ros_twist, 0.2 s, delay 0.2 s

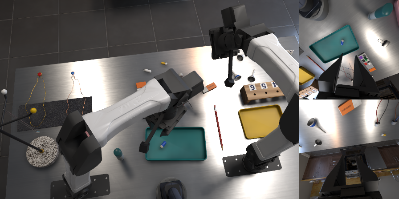R 433 -237 978, 53 4 -85, -8 100 0, 31. L 187 22 979, -1 2 -100, 71 70 0, 35. Camera -23 73 1751, 38 -5 -92, -14 -99 0

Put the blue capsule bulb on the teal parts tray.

right_twist: {linear: {x: 0.000, y: 0.000, z: 0.000}, angular: {x: 0.00, y: 0.00, z: 0.00}}
right_gripper: {position: 0.031}
left_twist: {linear: {x: 0.000, y: 0.000, z: 0.005}, angular: {x: 0.00, y: 0.00, z: 0.00}}
left_gripper: {position: 0.035}
